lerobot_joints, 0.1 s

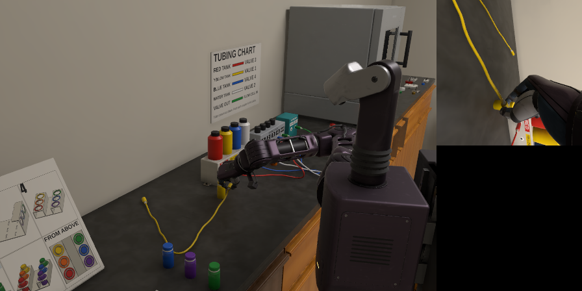R joints 109 102 -114 132 37 -74 29, 372 -453 72, -2 -56 -83, 100 -4 0, 2, tips 13 30 104, 13 51 106, 5 37 54, -9 35 48, -18 35 44. Torso joints 706. Base. Camera 198 724 653, 16 -92 -35, -98 -18 1
{"j1.pos": 108.7, "j2.pos": 101.7, "j3.pos": -113.7, "j4.pos": 131.7, "j5.pos": 36.7, "j6.pos": -73.7, "j7.pos": 29.0, "grip.pos": 3, "thumb_x.pos": 13.1, "thumb_y.pos": 29.5, "thumb_z.pos": 104.4, "index_x.pos": 12.9, "index_y.pos": 51.1, "index_z.pos": 106.2, "middle_x.pos": 5.4, "middle_y.pos": 37.3, "middle_z.pos": 53.7, "ring_x.pos": -8.9, "ring_y.pos": 35.5, "ring_z.pos": 48.2, "little_x.pos": -18.5, "little_y.pos": 34.9, "little_z.pos": 43.7, "t1.pos": 705.6, "forward.pos": 0.0, "left.pos": 0.0, "turn_left.pos": 0.0}

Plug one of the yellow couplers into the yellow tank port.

{"j1.pos": 108.7, "j2.pos": 101.6, "j3.pos": -113.7, "j4.pos": 131.9, "j5.pos": 36.7, "j6.pos": -74.0, "j7.pos": 29.1, "grip.pos": 0, "thumb_x.pos": 13.2, "thumb_y.pos": 37.1, "thumb_z.pos": 102.3, "index_x.pos": 14.2, "index_y.pos": 42.6, "index_z.pos": 103.9, "middle_x.pos": 5.4, "middle_y.pos": 37.3, "middle_z.pos": 53.9, "ring_x.pos": -9.1, "ring_y.pos": 35.5, "ring_z.pos": 48.2, "little_x.pos": -18.1, "little_y.pos": 35.6, "little_z.pos": 42.9, "t1.pos": 705.6, "forward.pos": -22.1, "left.pos": -49.9, "turn_left.pos": -2.1}
